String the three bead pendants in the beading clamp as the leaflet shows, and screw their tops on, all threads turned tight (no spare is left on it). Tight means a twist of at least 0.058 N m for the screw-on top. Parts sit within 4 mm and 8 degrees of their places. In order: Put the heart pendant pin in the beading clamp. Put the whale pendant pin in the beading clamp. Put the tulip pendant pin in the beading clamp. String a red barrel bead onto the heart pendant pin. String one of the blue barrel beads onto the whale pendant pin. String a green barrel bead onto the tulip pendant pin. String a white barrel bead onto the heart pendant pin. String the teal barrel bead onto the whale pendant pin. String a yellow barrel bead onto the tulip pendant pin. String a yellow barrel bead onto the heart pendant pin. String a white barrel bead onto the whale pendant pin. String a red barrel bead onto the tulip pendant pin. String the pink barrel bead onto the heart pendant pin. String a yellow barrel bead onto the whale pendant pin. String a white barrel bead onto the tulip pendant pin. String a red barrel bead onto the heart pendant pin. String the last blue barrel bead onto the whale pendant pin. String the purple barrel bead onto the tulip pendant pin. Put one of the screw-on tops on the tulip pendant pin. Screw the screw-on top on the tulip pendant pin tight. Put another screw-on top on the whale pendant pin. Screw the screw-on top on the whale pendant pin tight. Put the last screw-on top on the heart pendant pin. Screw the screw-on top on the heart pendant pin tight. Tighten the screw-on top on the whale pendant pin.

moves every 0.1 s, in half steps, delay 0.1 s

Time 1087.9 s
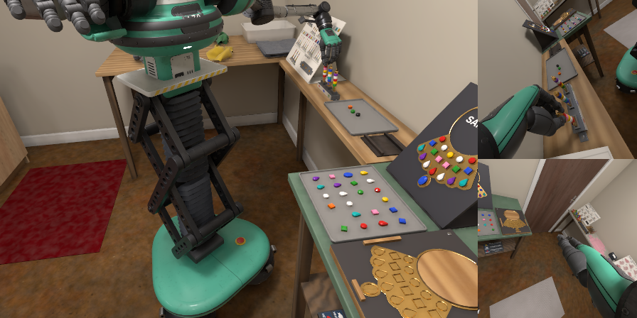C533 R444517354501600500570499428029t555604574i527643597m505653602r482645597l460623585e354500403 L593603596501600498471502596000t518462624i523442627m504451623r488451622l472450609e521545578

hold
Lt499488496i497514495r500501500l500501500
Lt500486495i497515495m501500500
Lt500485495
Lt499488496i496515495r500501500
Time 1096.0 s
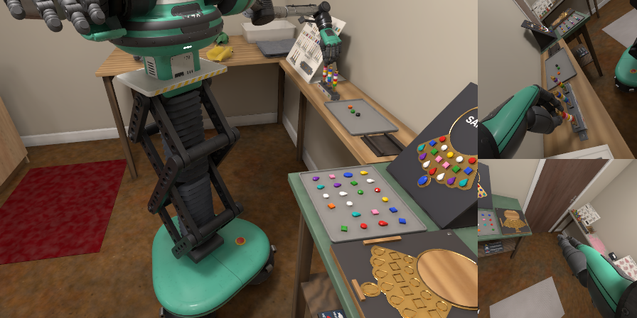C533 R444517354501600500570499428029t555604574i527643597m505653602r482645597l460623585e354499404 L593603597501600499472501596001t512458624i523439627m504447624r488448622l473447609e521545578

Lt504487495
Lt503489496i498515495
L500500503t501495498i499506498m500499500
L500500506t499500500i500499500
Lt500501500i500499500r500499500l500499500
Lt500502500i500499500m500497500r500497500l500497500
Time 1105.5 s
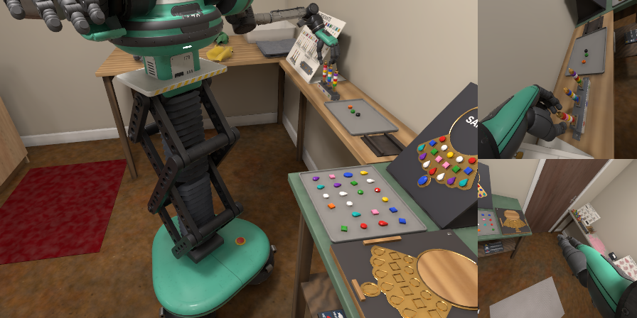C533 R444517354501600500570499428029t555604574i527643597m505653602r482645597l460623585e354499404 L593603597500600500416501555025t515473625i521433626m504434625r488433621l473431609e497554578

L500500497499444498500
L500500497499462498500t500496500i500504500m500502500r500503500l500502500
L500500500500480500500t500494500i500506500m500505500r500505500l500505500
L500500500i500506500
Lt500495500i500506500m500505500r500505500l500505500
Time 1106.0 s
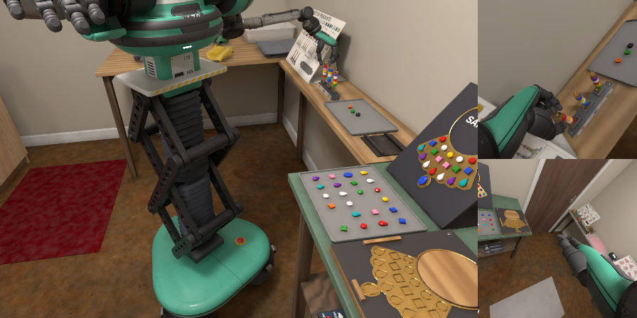C533 R444517354501600500570499428029t555604574i527643597m505653602r482645597l460623585e354499404 L593603596501600500402501520018t515469625i521437626m504437625r488436622l473434609e491556577

Lt500495500i500506500m500505500r500505500l500505500
Lt500495500i500506500m500505500r500505500
Lt500500499i500502499m500505500r500505500l500505500
Lt501500499m500505500r500505500l500505500
Lm500505500r500505500l500505500
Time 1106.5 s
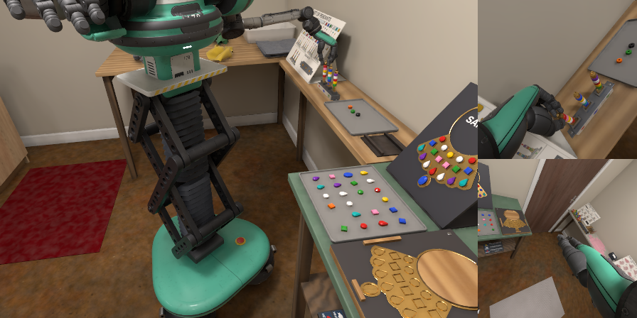C533 R444517354501600500570499428029t555604574i527643597m505653602r482645597l460623585e354499404 L593603596501600500402501520009t514467625i521442626m504444625r488443622l472441609e491556577

Lm500505500r500505500l500505500
Lt500493498i500504499m500500499
Lt501487496i499507498m500500498
Lt501482494i499510497m500501498
Lt502484495m500503498
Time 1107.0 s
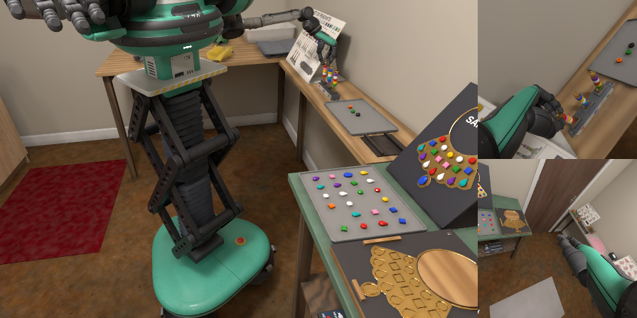C533 R444517354501600500570499428029t555604574i527643597m505653602r482645597l460623585e354499404 L593603596501600500402501520006t515465624i521442626m504446625r488449622l472447609e491556577

Lt501491498i500509497m500503499
hold
hold
Lt502491497i499508497m500502499
hold
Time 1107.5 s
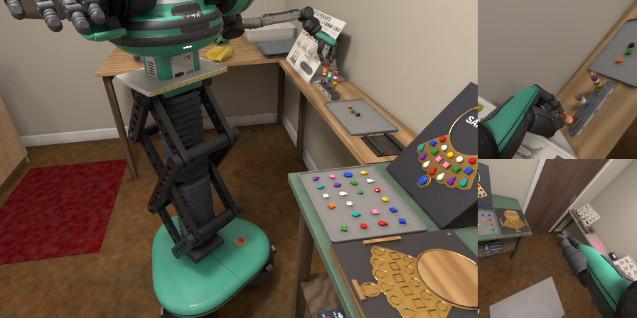C533 R444517354501600500570499428029t555604574i527643597m505653602r482645597l460623585e354499404 L593603596501600500402501520005t514464624i522442626m504447625r488449622l472447609e491556577

L500498500500506500500
L498500501500516500500
L498500501500528500500
L500500500500536500500
L501498502500540500500
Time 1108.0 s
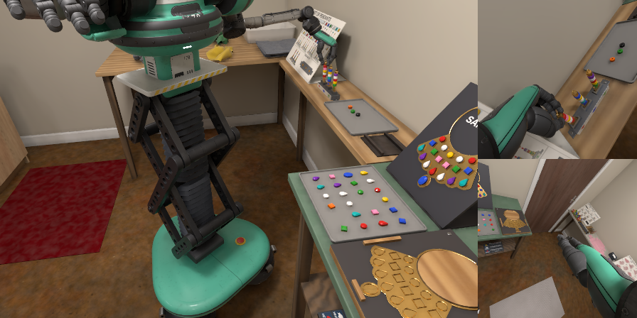C533 R444517354501600500570499428029t555604574i527643597m505653602r482645597l460623585e354499404 L593603596501600500406501535005t515464624i521442626m504447624r488449622l472447609e494555578

L501498502500542500500
L500498500498542501500
L500498500498542501500t498491497i499509497m500499500
L500500500500542500500t498490497i499510497m500501500r500501500l500501500
L500500500500540500500
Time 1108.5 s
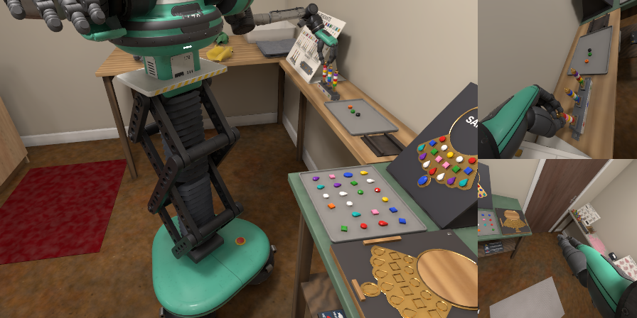C533 R444517354501600500570499428029t555604574i527643597m505653602r482645597l460623585e354499404 L593603597501600499427501568005t517464624i521441626m504447624r488449622l472447609e504552579

L502498499500540500500
L502498499500542500500
L500500500500542500500t497491497i499511496
L501500502500540500500
L500500500500532500500t496490497m500499501
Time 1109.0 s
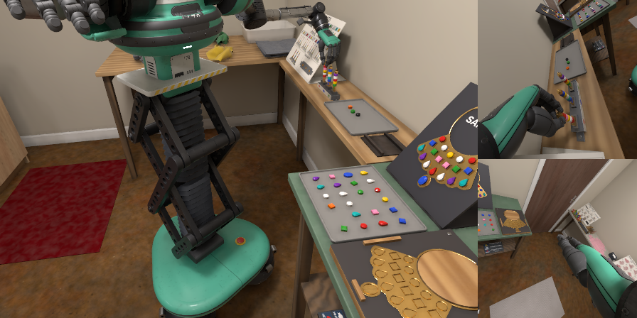C533 R444517354501600500570499428029t555604574i527643597m505653602r482645597l460623585e354499404 L593603596501600498458502591004t517463624i521441626m504449624r488450622l472448609e517547579

L500498500501522502500i500512496
Lt497489496
L500500500500504500500t497487495i500513495m501500499
L500500500t498486495i499513495m501501499
Lm501502499
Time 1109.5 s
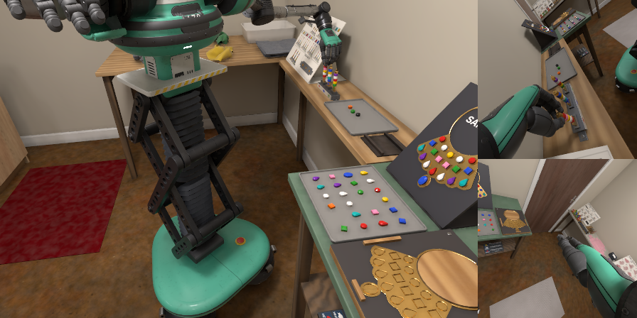C533 R444517354501600500570499428029t555604574i527643597m505653602r482645597l460623585e354499404 L593603596501600498471502596004t515463624i522442626m504447625r488450622l472448609e521545578

Lm500502499
hold
hold
hold
hold
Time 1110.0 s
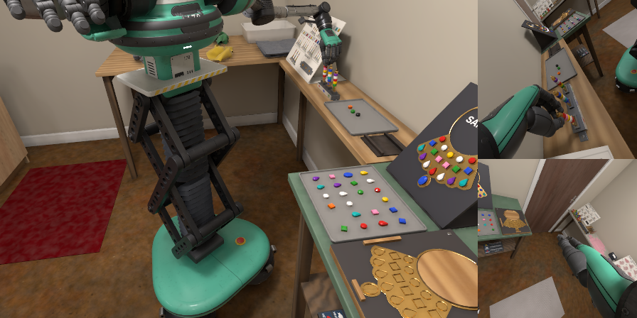C533 R444517354501600500570499428029t555604574i527643597m505653602r482645597l460623585e354499404 L593603596501600498471502596004t515463624i522442626m504448624r488450622l472448609e521545578

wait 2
Lt499489496i499511496
L500500500503500500500t499496499i499504499m500501500
Lt500501500i500499500m500499500
Lt500501500i500499500m500498500r500498500l500498500
Lt500502500i500499500m500497500r500497500l500497500
Lt500502500i500498500m500497500r500496500l500496500
Lt500505499i500495499m500493500r500494500l500494500
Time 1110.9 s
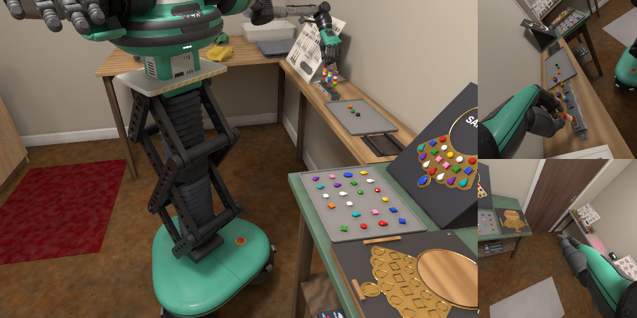C533 R444517354501600500570499428029t555604574i527643597m505653602r482645597l460623585e354499404 L593603596501600500471501596008t514466624i522439626m504446624r488448622l472446609e520545578

Lt500508500i499492499m500488500r500491500l500488500
Lt500506500i499495499r500492499l500490500
Lm500494501r500491500l500492500
Lm500498501r500493500l500495500
Ll500497500
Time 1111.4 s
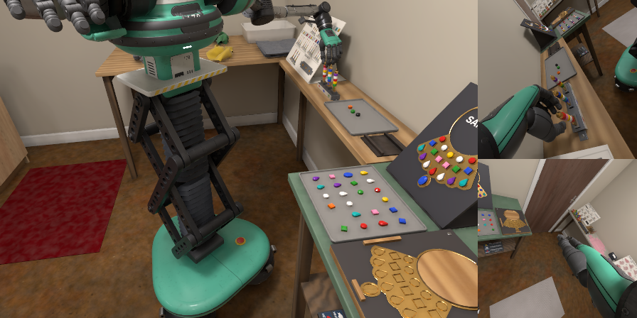C533 R444517354501600500570499428029t555604574i527643597m505653602r482645597l460623585e354499404 L593603596501600500471501596025t514473624i521433625m504434625r488436621l472433609e520545578

hold
hold
hold
L500498500497486500500t501500500
L500498500497470500500e467510508
L500500500500450500500
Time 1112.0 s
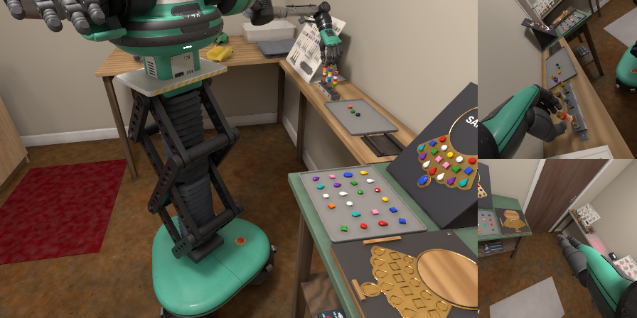C533 R444517354501600500570500428029t555604574i527643597m505653602r482645597l460623585e354499404 L594603596501600498464502593025t515473624i521433625m504433625r488433621l472431609e517546579

L498500501500436500500
L497498500500428500500
L499498498500426500500
L500500497500426500500
L502500499500430500500e439512494
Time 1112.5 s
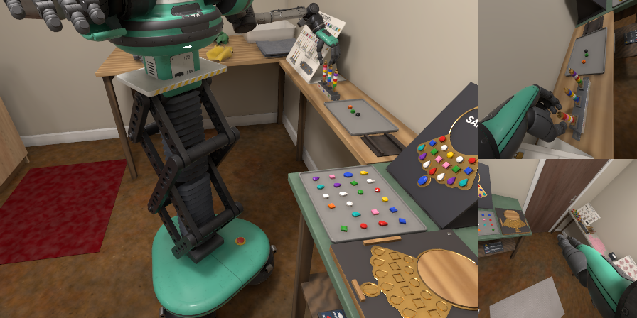C533 R444517354501600500570499428029t555604574i527643597m505653602r482645597l460623585e354499404 L593603596500600499417500555025t515473624i521433625m504433625r488433621l472431609e497553578

L502498499499444498500
L499498498499460498500t500499501i500501501m500503500r500502500l500503500e472514490
L499500498500480500500t500497501i500504501m500505500r500504500l500505500
L500500500500494500500t500496500i500504500m500505500r500504500l500505500
Lt500494500i500507500m500505500r500504500l500505500
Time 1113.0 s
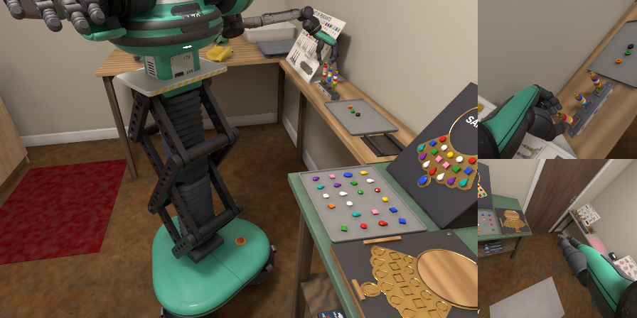C533 R444517354501600500570499428029t555604574i527643597m505653602r482645597l460623585e354499404 L593603596501600499402501520021t515472625i521435626m504437625r488435621l472434609e491555577

Lt500494500i500507500m500505500r500504500l500505500
Li500506500m500505500r500504500l500505500
Lt500495500i500507500m500506500r500504500l500505500
Lt500500499i500502499m500506499r500504500l500505500
Lm500506500r500504500l500505500
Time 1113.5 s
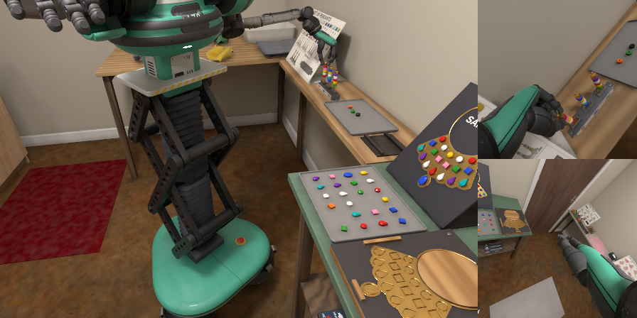C533 R444517354501600500570499428029t555604574i527643597m505653602r482645597l460623585e354499404 L593603596501600499402501520008t515466625i521442627m504445626r488441621l472442609e491555577

Lt500493498i500506498m500500499r500508500l501507500
Lt501485496i499509498m500500499r500508500
Lt501484496i499510498m500500499
Li499510497m501503499l500501500
Lt502488496i499512496
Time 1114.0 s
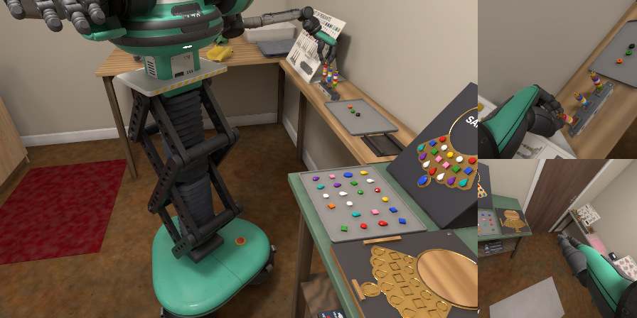C533 R444517354501600500570499428029t555604574i527643597m505653602r482645597l460623585e354499404 L593603596501600499402501520005t514464624i521441627m504446625r488451621l473449609e491555577

Lm501504498
Lm500503498
L500500500
hold
L500500500501508502500
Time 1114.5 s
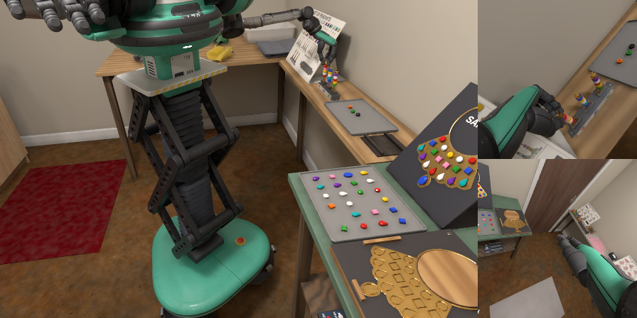C533 R444517354501600500570499428029t555604574i527643597m505653602r482645597l460623585e354499404 L593603596501600499402501520005t515464624i521442627m504447624r488451621l472449609e491556577

L500500500503516500500
L500500500502528499500
L500500500500536500500
L500500500498540501500
L501500502500542500500
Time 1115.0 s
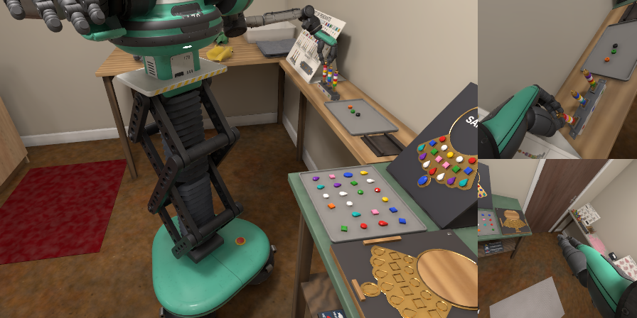C533 R444517354501600500570499428029t555604574i527643597m505653602r482645597l460623585e354499404 L593603596501600500409501542005t516464624i521442627m504448624r488451621l472449609e496554578

L501500502500542500500m500501500
L500500500500542500500
L500500500500542500500
L500500500500542500500
L500500500501540502500t497488496m500499500
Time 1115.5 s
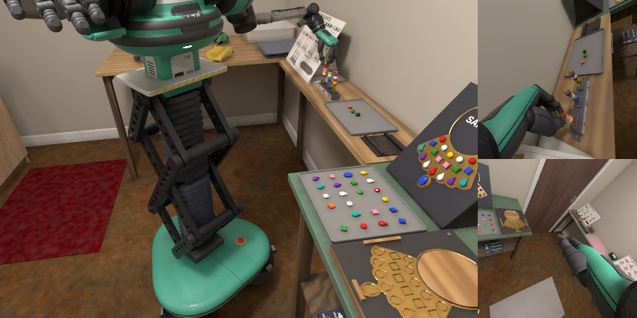C533 R444517354501600500570499428029t555604574i527643597m505653602r482645597l460623585e354499404 L593603596501600499432501574004t518464624i521442627m504449624r488451621l472449609e507550579

L501500502501540502500
L501500502500542500500
L502500499500540500500
L502500499500532500500t496489497i499514495
L500500500501522502500t495487496i499515495
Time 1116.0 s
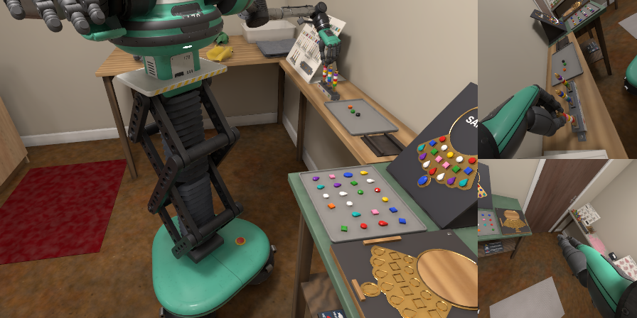C533 R444517354501600500570499428029t555604574i527643597m505653602r482645597l460623585e354499404 L594603596501600499464501593003t519463624i521441627m504449624r488451621l472449609e518546579

L500500500501512502500t495486495i499516494m501500500
Lt495485494m500501500
hold
Lt494485495
hold
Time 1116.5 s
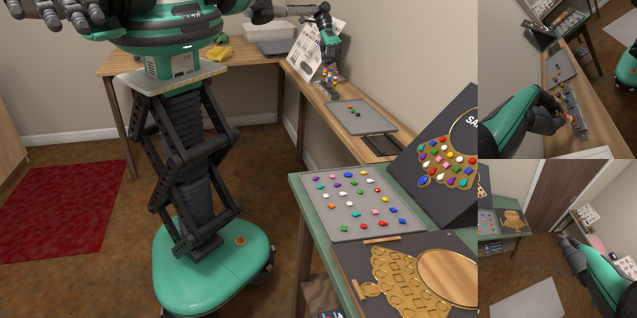C533 R444517354501600500570499428029t555604574i527643597m505653602r482645597l460623585e354499404 L594603596501600499471501596003t519462624i521442627m504448624r488451621l472449609e520545578

hold
hold
Lt494485494
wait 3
L498500501t498492497i500509497
L498500501499502498500t501499500i500501500m500501500
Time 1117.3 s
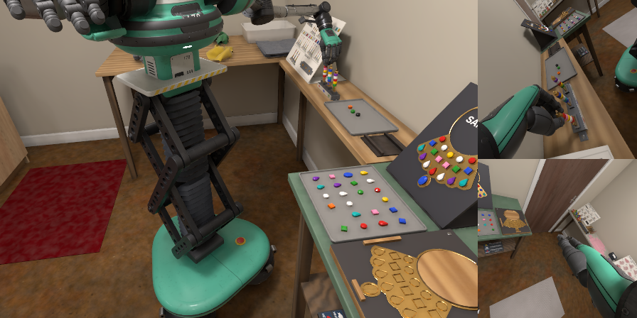C533 R444517354501600500570499428029t555604574i527643597m505653602r482645597l460623585e354499404 L594603596501600499471501596003t513463624i521442627m504448624r488451621l472449609e520545578

L498500501t503501500i500499500m500499500r500499500l500499500
L500500500500500500500t503501500i499498500m500497500r500498500l500498500
L500500500t501502500i499498499m500496500r500497500l500497500
Lt501502500i499498499m500496500r500496500l500496500
Lt500508500i500493499m500491501r500493499l499490500
